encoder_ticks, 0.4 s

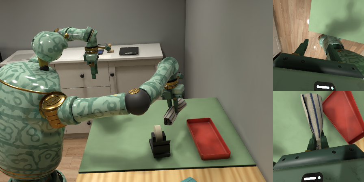R joints 123 46 -96 84 -125 114 -33, 632 -311 119, 10 -6 -99, 53 -84 11, 15. L joints 140 37 -90 116 159 -117 89, 440 129 209, 1 0 -100, -51 -86 -1, 66. Torso joints 145. Base. Camera -72 -1230 738, 45 80 -41, 86 -51 -5
3448,2576,959,3002,627,3345,1670,15,3641,2469,1019,3370,3855,717,3060,66,145,0,0,2048

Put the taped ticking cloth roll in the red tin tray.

3461,2581,906,2804,654,3278,1277,10,3641,2469,1018,3370,3856,717,3060,66,145,0,0,2048
